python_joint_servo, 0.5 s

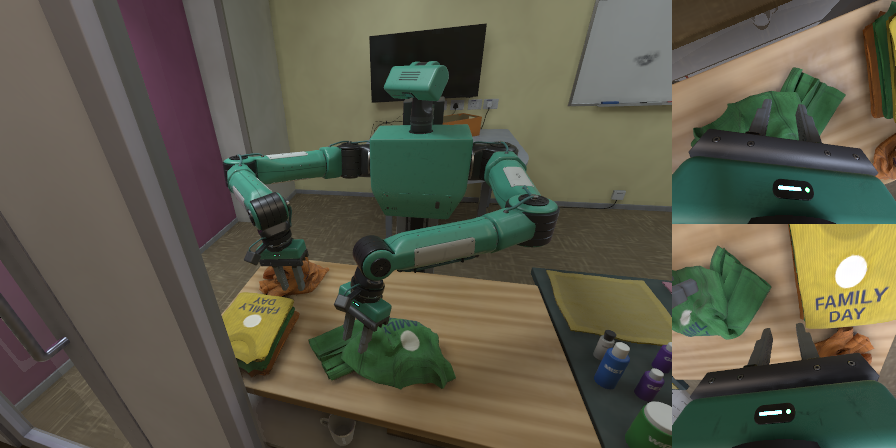R joints 99 50 -94 94 -79 87 -136, 623 -272 952, 0 14 -99, 1 -99 -14, 36. L joints 90 4 -90 65 -94 75 -149, 713 -93 896, 18 -18 -97, -51 -86 6, 37. Torso joints 542. Base. Camera 1184 41 1458, -83 -28 -48, -28 96 -7
right.servo_j([1.725, 0.871, -1.636, 1.645, -1.371, 1.519, -2.375])
right.gripper.move(0.036)
left.servo_j([1.570, 0.072, -1.573, 1.130, -1.648, 1.315, -2.606])
left.gripper.move(0.037)
torso.move(0.542)
base.move(0.000, 0.000, 0.000)

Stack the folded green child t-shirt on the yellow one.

right.servo_j([1.724, 0.952, -1.614, 1.707, -1.342, 1.517, -2.390])
left.servo_j([1.538, -0.044, -1.590, 0.945, -1.687, 1.228, -2.837])
